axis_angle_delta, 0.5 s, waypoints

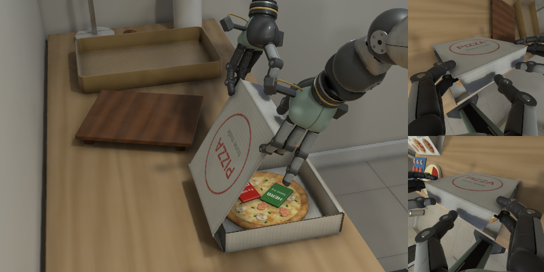R 525 -77 252, 26 56 -79, 39 -81 -44, 62, tips 0 -45 145, 23 46 147, 0 34 146, -23 102 129. L 525 81 253, 27 -56 -79, -39 -81 44, 61, tips 0 44 145, 23 -46 147, 0 -34 147, -23 -101 131. Base. Camera 840 849 791, -18 -81 -56, -97 22 -1

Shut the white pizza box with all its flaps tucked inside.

right position: -4.7 0.1 -3.1; rotation: -0.11 -0.93 0.34 9.2; gripper: 6.9; thumb: 0.0 0.0 0.0; index: 0.0 -0.9 0.0; middle: 0.0 0.8 0.1; ring: 0.0 0.0 0.0
left position: -4.7 -0.2 -3.2; rotation: 0.14 -0.93 -0.35 8.8; gripper: 6.8; thumb: 0.0 0.0 0.0; index: 0.0 0.7 0.0; middle: 0.0 -0.8 0.0; ring: 0.0 -0.2 -0.2
base: 0.0 0.0 0.0
